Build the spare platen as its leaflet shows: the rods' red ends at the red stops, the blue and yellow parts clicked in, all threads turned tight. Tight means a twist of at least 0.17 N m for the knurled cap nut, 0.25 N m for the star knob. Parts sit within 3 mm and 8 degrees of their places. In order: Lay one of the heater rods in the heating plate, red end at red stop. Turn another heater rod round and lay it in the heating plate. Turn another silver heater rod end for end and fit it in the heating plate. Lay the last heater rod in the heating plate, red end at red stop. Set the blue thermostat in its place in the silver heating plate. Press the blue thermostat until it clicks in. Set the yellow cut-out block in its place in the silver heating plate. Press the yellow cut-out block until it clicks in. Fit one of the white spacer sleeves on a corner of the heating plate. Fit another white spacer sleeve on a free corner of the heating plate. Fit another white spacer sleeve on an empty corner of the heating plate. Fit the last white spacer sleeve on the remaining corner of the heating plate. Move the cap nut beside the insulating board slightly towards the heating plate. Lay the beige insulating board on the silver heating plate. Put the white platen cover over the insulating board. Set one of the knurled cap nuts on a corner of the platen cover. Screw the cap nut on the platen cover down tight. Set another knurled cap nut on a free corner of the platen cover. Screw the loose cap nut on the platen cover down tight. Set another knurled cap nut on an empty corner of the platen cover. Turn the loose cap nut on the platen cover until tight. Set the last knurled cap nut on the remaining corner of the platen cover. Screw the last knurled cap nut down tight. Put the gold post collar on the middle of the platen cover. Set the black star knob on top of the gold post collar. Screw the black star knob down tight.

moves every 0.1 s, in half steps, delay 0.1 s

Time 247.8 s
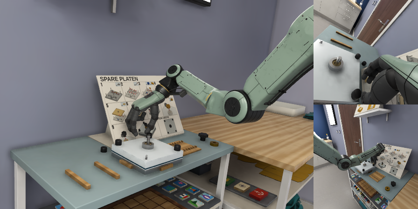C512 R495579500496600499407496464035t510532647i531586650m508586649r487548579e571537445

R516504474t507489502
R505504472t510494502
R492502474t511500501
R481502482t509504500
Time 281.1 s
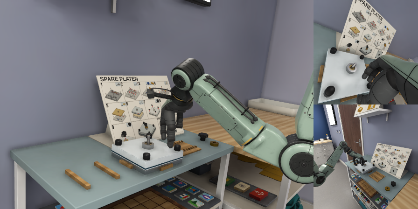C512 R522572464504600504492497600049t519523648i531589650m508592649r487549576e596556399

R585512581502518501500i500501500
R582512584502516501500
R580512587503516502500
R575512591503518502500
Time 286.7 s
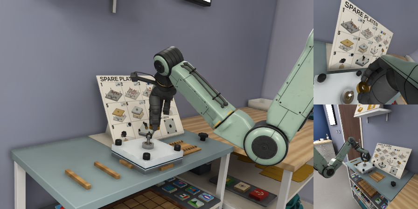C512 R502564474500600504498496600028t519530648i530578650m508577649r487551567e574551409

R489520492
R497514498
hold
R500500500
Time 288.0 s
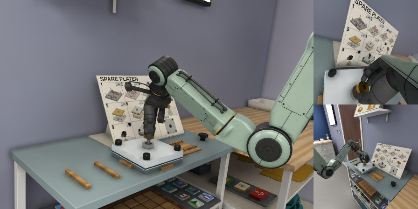C512 R501571473499600504497496600028t519530648i530578650m508577649r487551567e577552408

Rt501519496i499490498m500491497
R500500500
R500512500
R500524500
R500524500
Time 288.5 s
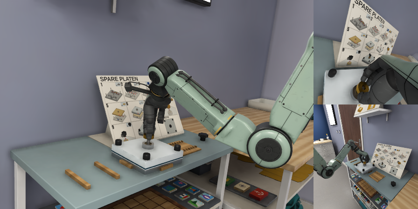C512 R501573473499600504497496600028t519530649i531578650m508577650r487551567e578552407

R501520498t501514497i499493498m499493498
R501512498t500505499i500497499m500498499
Rt500499500i500501500m500501500
hold
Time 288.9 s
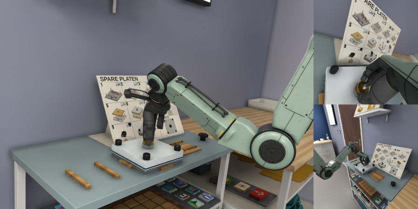C512 R501576473499600504497496600030t519529649i531578650m508578650r487551567e579552407

Ri500501500m500501500
Rt500499500i500501500m500501500
Rt500497500i500503500m500503500
Rt500494500i500508500m500508500r500499503
Rt500492500i500510500m500510500r500498507
Rt501495500i500508500m500509500r500497508
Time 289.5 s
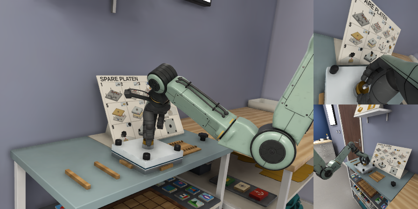C512 R501576473499600504497496600041t519524649i531584650m508584650r487551569e579552407

Rr500498508
hold
Rt500501500r500500503
Rr500500502
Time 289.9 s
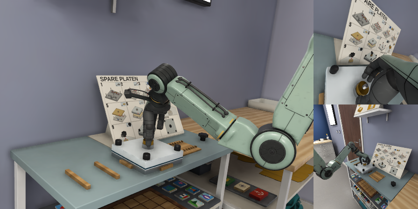C512 R501577473499600504497496600050t520522649i531590650m508591650r487548579e579552407

hold
hold
R500480500
R502458501t500499500i499501500
R504444508t500497500i499503500m500503500
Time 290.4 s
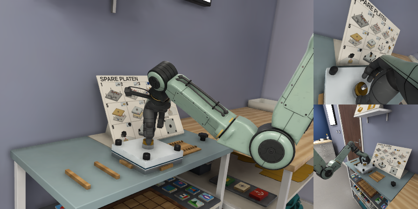C512 R501572473499600504497496600050t520522649i531591650m508591650r487548580e577552407

R514444518
R537466541500496497500
R558494564500494497500
R574510583500494500500
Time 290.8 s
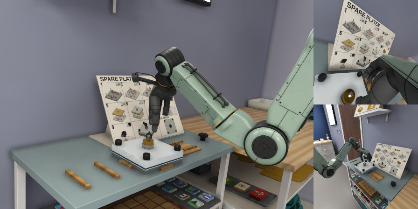C512 R510565484500600503494497600055t520519649i530593650m508594650r487548580e578552411

R581516593502494501500
R584518595502494501500
R585520594500494500500
R584520595501494498500
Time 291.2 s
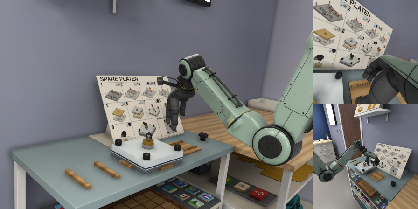C512 R527569502499600502490498599055t520519649i530593650m508594650r487548580e586553415

R583518597503494500500
R585518598503494500500
R586518596503494500500
R584518595502494501500
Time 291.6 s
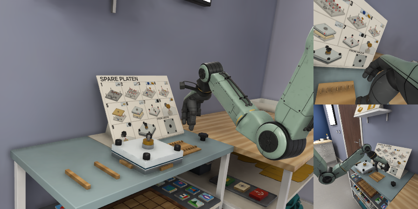C512 R546573523499600503484497599055t520519649i530593650m508594650r487548580e590551422

R581520593502494501500
R570524577503496500500
R553526560503496500500
R529528535
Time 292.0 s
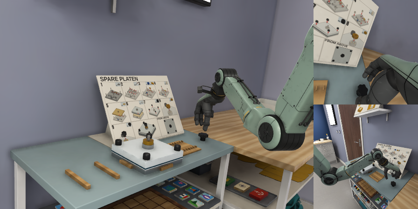C512 R561578541499600503480497598055t520519649i530593650m508594650r487548580e594549432

R511526513
R502516501
R500506500
hold
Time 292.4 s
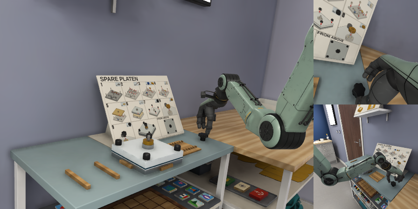C512 R563581542499600504480496598055t520519649i530593650m508594650r487548580e594549432

hold
R498516499
R498530499498500499500t500503500i500498500m500498500
R498532499t500506500i500494500m500494500
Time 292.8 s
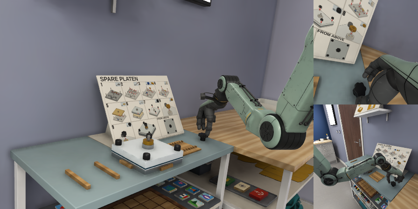C512 R563585542499600503480497598055t520519649i530593650m508594650r487548580e595549431

R499526502
R500516500t500505500i500494500m500494500
Rt500505500i500494500m500494500
Ri500494500m500494500
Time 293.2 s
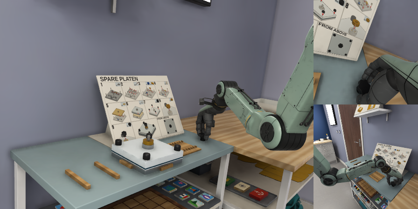C512 R563588542499600503480497598039t520526649i530584650m508585650r487548580e595549430

Rt500505500i500494500m500494500
Rt500501499i500498499m500499499
Rt500509498i500496499m500497499r500501499
Rt501517496i499493498m499494497r500500497
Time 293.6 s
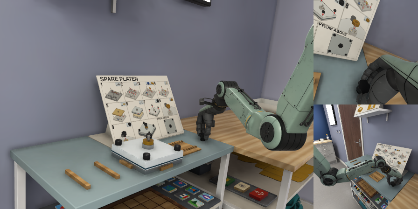C512 R563588542499600503480497598037t519526649i531583650m508583650r487548579e595549430

Rt502521495i499490498m499491497r500500496
R500500500
Ri499489497r500500496
Rm500491497
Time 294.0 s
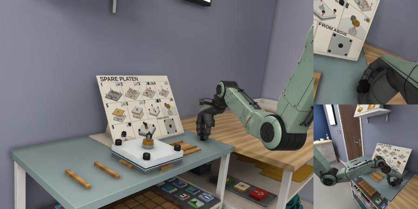C512 R563589542499600503480497598034t519529648i531582650m508582649r487548574e595549430

Rr500500497
Rr500501497
hold
R500496500r500501497
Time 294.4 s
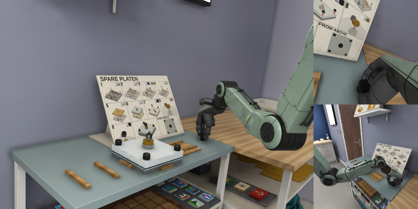C512 R563589542499600503480497598034t519529648i531582650m508582649r487549571e595549430

R498480499
R495462496500496500500r500501498
R483454483500486500500
R470456463500474500500r500502498
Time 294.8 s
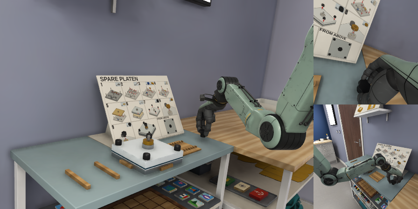C512 R561582541499600503475497597034t519529648i531582650m508582649r487550569e594549431

R449464441498458499500
R431470421498444499500
R423472412498436499500
R419474410497434500500
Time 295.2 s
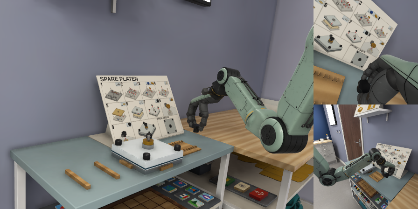C512 R547574525499600503440497580034t519529648i531582650m508582649r487552567e594551426

R419474410497434500500
R419474410497434500500
R419472410497434500500
R419472410497434500500
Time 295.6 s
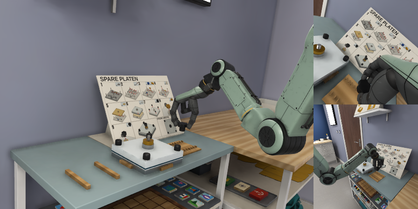C512 R529568505499600502409498542034t519529648i531582650m508582649r487552567e590550426

R419474410496434502500
R419474410496434502500
R421472411497434500500
R424474413497438500500
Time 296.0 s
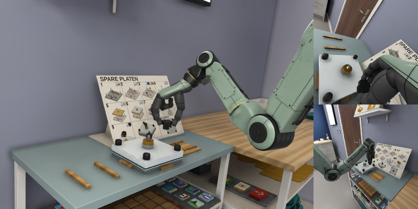C512 R512563486499600501400499493034t519529648i531582650m508582649r487552567e582548429

R437486430498450503500
R453498449498462503500
R474512471497478500500
R489520487497490500500
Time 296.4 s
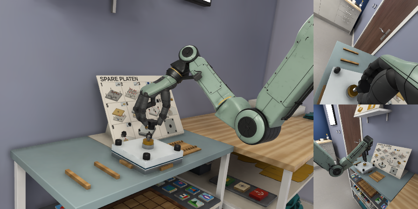C512 R501562474498600499407498464034t519529648i531582650m508582649r487552567e576546430

R497516498
R500506500
Rt503519496
hold
R500500500
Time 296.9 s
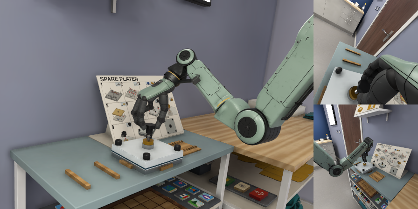C512 R501564473498600499407497463034t519528649i531582650m508582649r487552567e576546430

R500508500
R500516500499502502500
R500518500
R503516500
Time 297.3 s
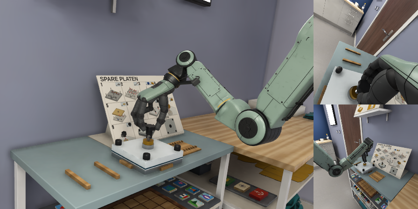C512 R501566473497600498407496464034t520528649i531582650m508582649r487552567e577547429

R500510500
R500504500
hold
hold
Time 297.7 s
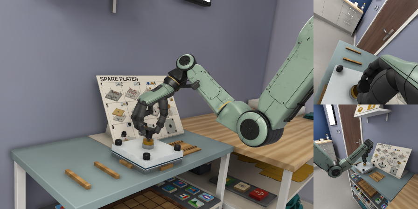C512 R501568473497600498407496464034t520528649i531582650m508582649r487552567e578547429

R500504500
R500508500
R500506500
R500502500500504500500
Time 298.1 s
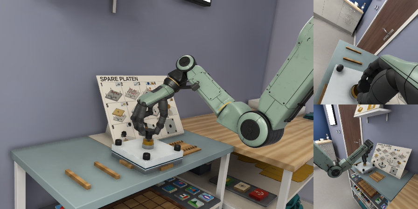C512 R501569473497600498407496464034t520529649i531582650m508582649r487552567e578547428

R500502500500522500500
R501502498500544500500
R501502498500562500500
R501502498500566500500t503515497i498492498m500494498
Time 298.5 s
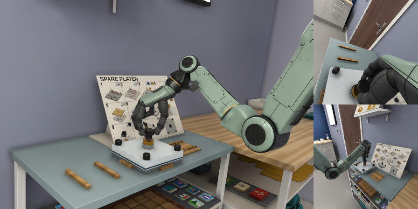C512 R501569473497600499400497493034t519529649i531582650m508582649r487552567e582550422

R501502498502546501500t501505499i499497499m500498499
R500502500502522501500t501500500i500501500m500501500
R500502500500508500500t500499500
Rt501499500i500501500
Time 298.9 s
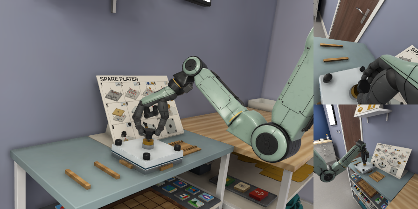C512 R501569473496600500401497515038t519527649i531584650m508584650r487552567e584552417

Ri500501500m500501500
Rt501497500i500503500m500503500
Rt500493500i500507500m500508500r500499503
Rt500491500i500509500m500510500r500499506
Rt500494500m500507500r500499507
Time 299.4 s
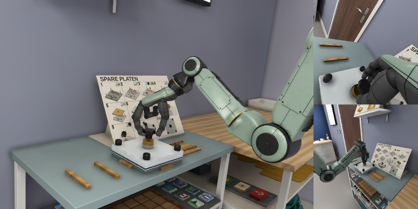C512 R501569473497600500401497515051t519521649i531590650m508591650r487551570e585552416

Rr500499507
R497500498r500499506
R474496489r500498505
R452494478
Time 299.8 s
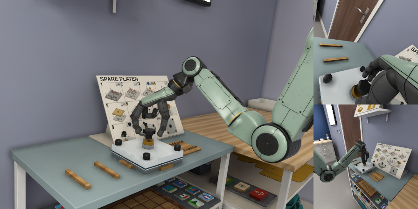C512 R499569472496600500401497515057t520518649i531594650m508594650r487549578e584552417

R448496480
R453498491502500501500t501506500
R459498510t498511500
R463498528t495513499
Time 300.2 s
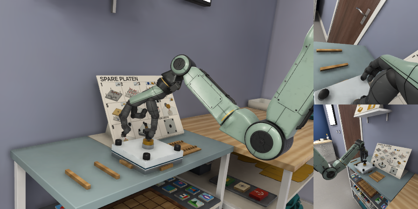C512 R489569469497600500401497515064t526511649i531594650m508594650r487548579e578550418

R478500541t492513499
R497500549t488508499
R517502544t488501500
R533502533t490494500
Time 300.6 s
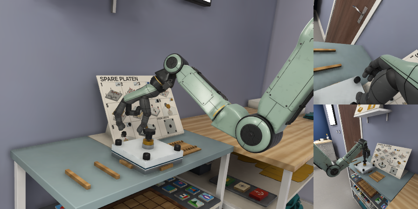C512 R488568479497600500401497516044t517530647i531594650m508594650r487548579e575548423

R541504515t494491501
R544504497t498488501
R538502481t501487501
R528502468t504488501
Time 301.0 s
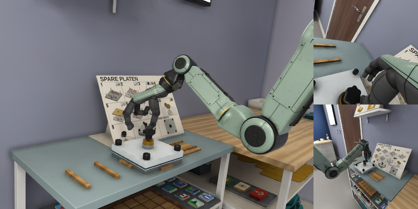C512 R495569479496600501401496515053t510522648i531594650m508594650r487548579e580550421

R511502461t508492501
R493502458t510497501
R476500465t511501501
R464502479t510506501
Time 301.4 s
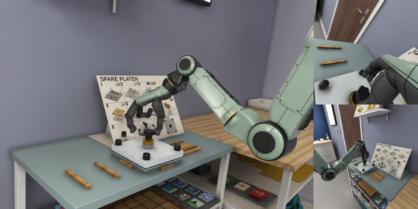C512 R495569471497600501401497515067t517507648i531594650m508594650r487548579e582551417

R459500495t506511500
R461500514t502514500
R469500529t498515500
R482500542t493513499
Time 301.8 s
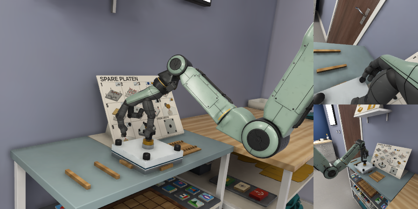C512 R487569471497600500401497515057t531518649i531594650m508594650r487548579e577549420

R503500547
R523502544t489501500
R538502530t488494501
R543504512t489489501
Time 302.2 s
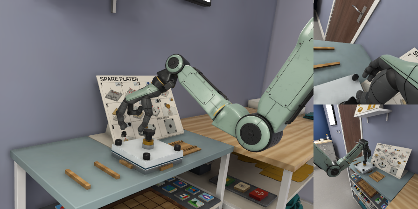C512 R489569480496600501401496515042t520533647i531594650m508594650r487548579e576548423

R543506492t493484501
R536504474t499483501
R521502464t503486501
R508502459t508491501
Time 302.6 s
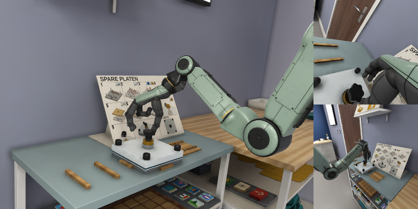C512 R496569475496600501401496515061t510513647i531594650m508594650r487548579e581551419

R488502462t510496502
R473500469t511501502
R463500483t509507501
R458502500t507512501
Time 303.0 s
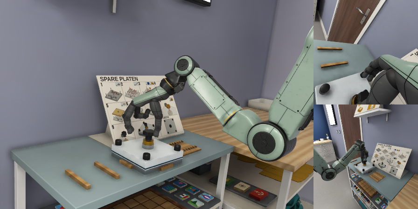C512 R492569470497600501401497515070t521505649i531594650m508594650r487548579e580551417

R463502518t502515500
R471500533t497517500
R488500543t493514499
R508502547t491508499
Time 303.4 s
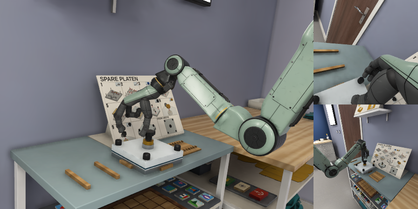C512 R486569474497600500401497516051t530524649i531594650m508594650r487548579e575549421

R526502539t489501499
R541502525t488494500
R545504506t490488501
R541504488t495484502
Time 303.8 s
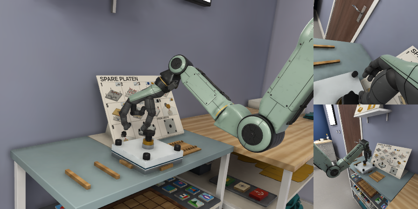C512 R492569480496600501401496515043t515532647i531594650m508594650r487548579e578549423

R531504471t500483502
R519504460t505486502
R502502457t509491501
R484500461t511497501
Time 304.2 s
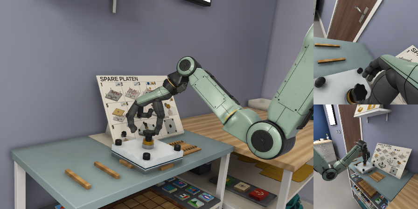C512 R496570473496600501401496515064t511510648i531594650m508594650r487548579e582551418

R470502473t511503501
R461502489t509508500
R460500508t505513500
R464500523t500516500
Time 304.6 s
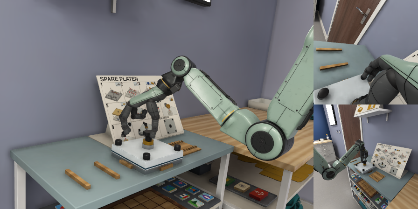C512 R489570470497600500401497515067t527507649i531594650m508594650r487548579e579550418

R476500537t495516500
R494500545t492512500
R514502545t490505499
R531502535t488498500
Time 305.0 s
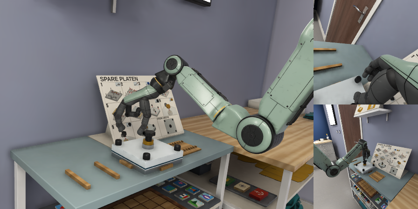C512 R486570478497600500401497516044t527531648i531594650m508594650r487548579e575548423

R543502519t489492500
R544504500t492487501
R538504481t497484502
R529504467t501484502
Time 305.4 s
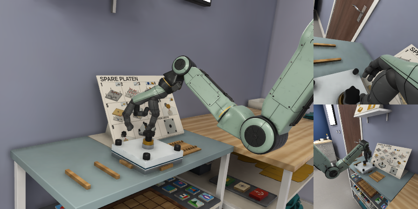C512 R495570479496600501401496515049t510526647i531594650m508594650r487548579e580550421

R512502459t506486502
R499502457t511490501
R495502472t513498501
Rt512504501
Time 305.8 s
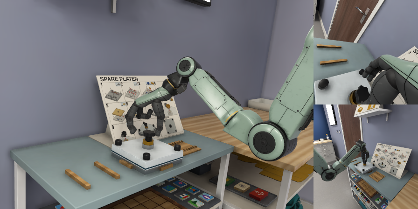C512 R496570472496600501401496515066t516508648i531594650m508594650r487548579e582552417

R498500499t508507500
Rt504508500
Rt502509500
Rt500509500
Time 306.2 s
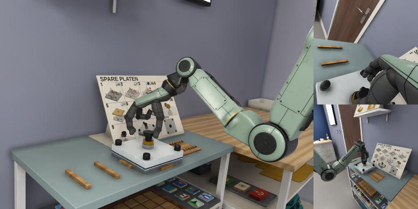C512 R496570472496600501401496515063t523512649i531594650m508594650r487548579e583552416

R500500497t499510500
R509500494t498510500
R519500494t498503500i500498500m500499500
R519498501t498503500i499498500
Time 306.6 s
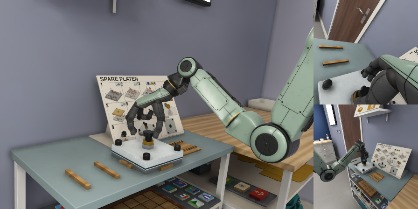C512 R498570471496600501401496515055t522519649i531593650m508594650r487548579e584552415

R515500511t499508498i499493499m500493499r500501497
R511502515t500517497i499490499m500490498r500500496
R509500514t499500500i500499500m500500501r500500501
R506500509t499496501i501500501m500501501
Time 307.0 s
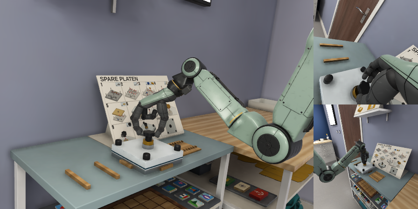C512 R501570473496600500401496515040t521527648i530585649m508586649r487548577e585552416

Ri501498501m500499501
Rt499498500m500495500
Ri500494500m500495500
Ri500494500m500495500
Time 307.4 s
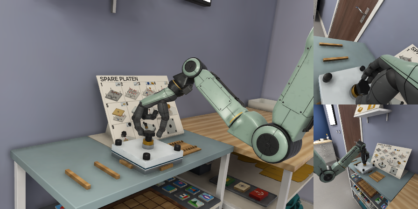C512 R501570474496600501401496515044t520521649i531584650m508585650r487548580e585552416

Ri500499500m500495500
Rm500495500
R501500498500504500500t500502500i499496499m501500500
R501500498500530500500t501511499i499491498m500496498r500500498
